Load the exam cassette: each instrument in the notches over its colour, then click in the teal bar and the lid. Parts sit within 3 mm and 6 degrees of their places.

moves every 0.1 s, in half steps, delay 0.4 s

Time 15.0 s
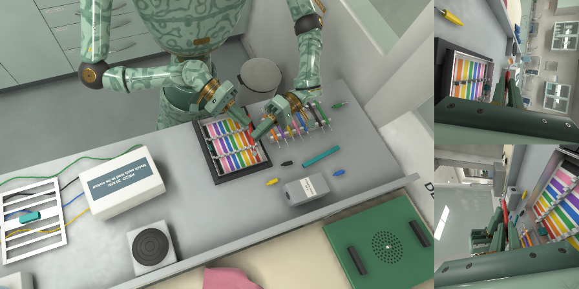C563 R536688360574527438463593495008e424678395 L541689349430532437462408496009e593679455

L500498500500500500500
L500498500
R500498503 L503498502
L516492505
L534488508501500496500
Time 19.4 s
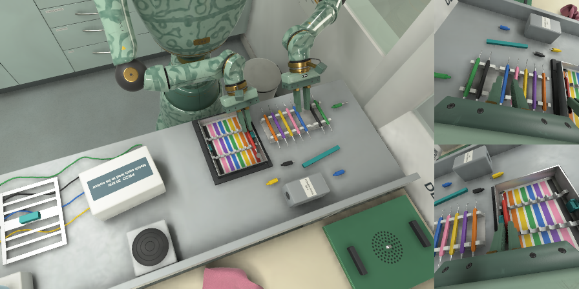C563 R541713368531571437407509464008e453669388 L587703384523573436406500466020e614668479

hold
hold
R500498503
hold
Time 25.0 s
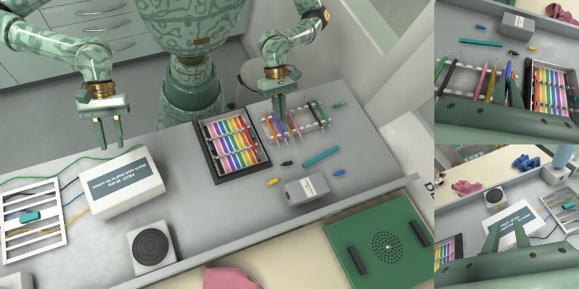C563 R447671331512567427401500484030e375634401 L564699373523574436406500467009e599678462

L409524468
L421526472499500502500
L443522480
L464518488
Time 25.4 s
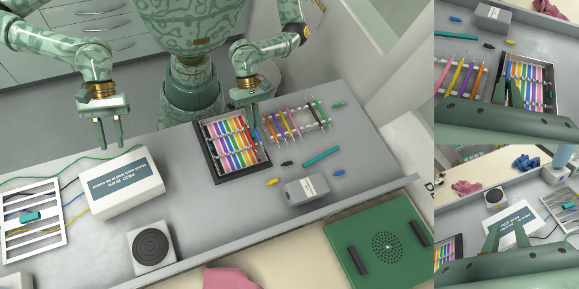C563 R447671331512567427401500484030e375634401 L542702365523574436406500467009e581683449

L485510496
hold
L502500501
hold
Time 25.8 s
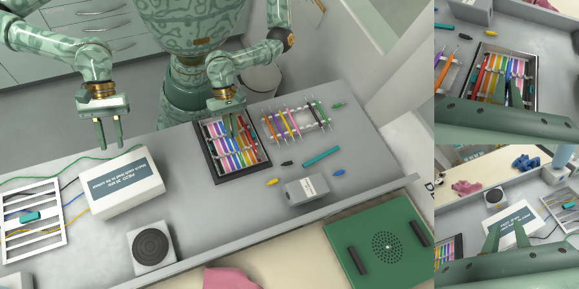C563 R447671331512567427401500484030e375634401 L527707359523574436406500466009e567683441

hold
hold
hold
L503508500
L503516500
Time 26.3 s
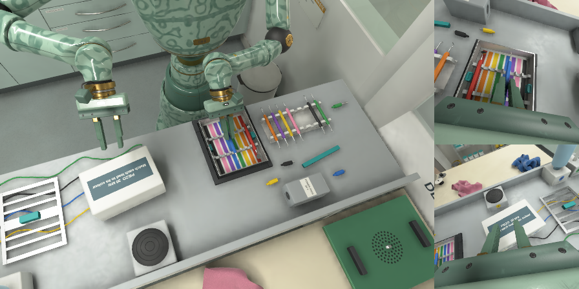C563 R447671331512567427401500484030e375634401 L526708359522574436406500467009e566683441

L503524500
L502528501501500498500
L500522503
L499514502
L500508500
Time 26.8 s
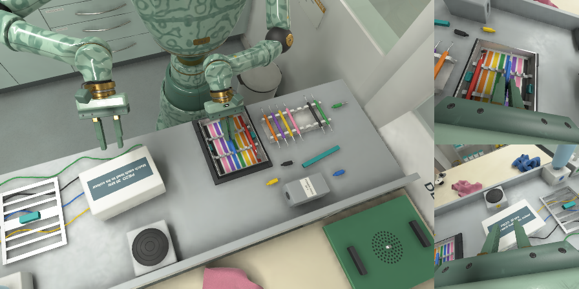C563 R447671331512567427401500484030e375634401 L526710358522574436406500467009e567683441

L500502500500500500510
L500500500502500501504
hold
hold
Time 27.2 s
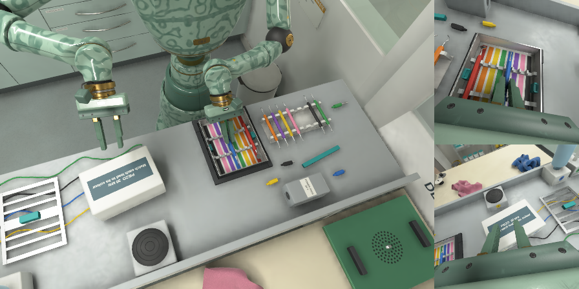C563 R447671331512567427401500484030e375634401 L527715358523574436406501467009e567683441

L500498503
hold
hold
L500500500
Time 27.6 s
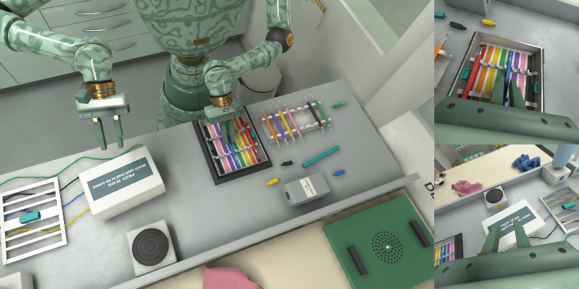C563 R447671331512567427401500484030e375634401 L527715358523574437406500467013e567683441

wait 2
L499482502
L502466501
L508456503
L521454508
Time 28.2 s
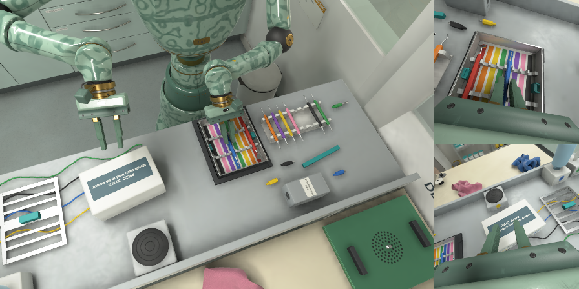C563 R447671331512567427401500484030e375634401 L527715358523574437406500467013e567683441

L550464520
L576478532498500499507
L591488538
L599494538
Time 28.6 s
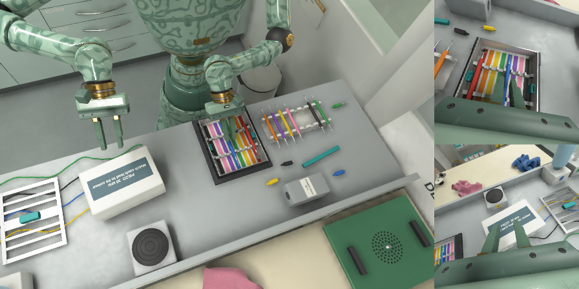C563 R447671331512567427401500484030e375634401 L527709359522574437406500467013e567683441

L599500538
L599502538
L596506539
L591510538
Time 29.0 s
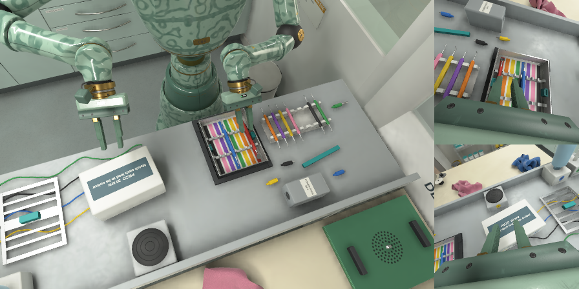C563 R447671331512567427401500484030e374634401 L542703365523574436406500467020e579683448

L573516529
L549524519
L523528509
L508526503
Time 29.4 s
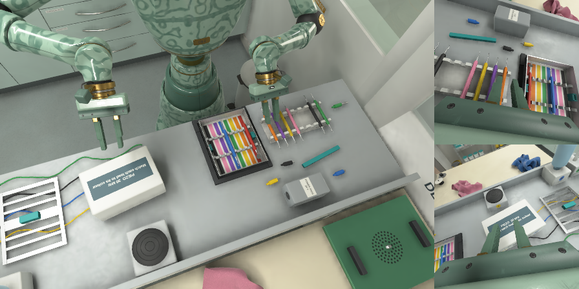C563 R447671331512567427401500484030e374634401 L563704373523574436406500467020e597679461

L502522501
L499518502
L499510502
hold
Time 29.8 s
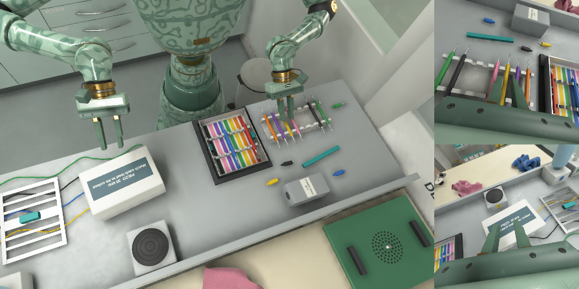C563 R447671331512567427401500484030e374634401 L574708377523574436406500467020e605675469

hold
hold
hold
L500500500500500500481
